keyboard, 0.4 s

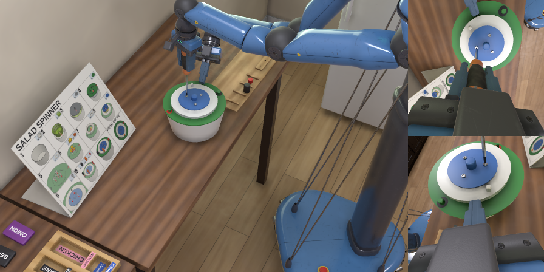R -3 1326 1479, -21 57 -79, -97 -1 26, 0. L -55 1179 1392, -2 100 2, 67 3 -74, 30. Base. Camera 1458, 0 74 67, 100 0 0

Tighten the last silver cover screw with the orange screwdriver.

L> a1 s1 i1 q50 l1 x29
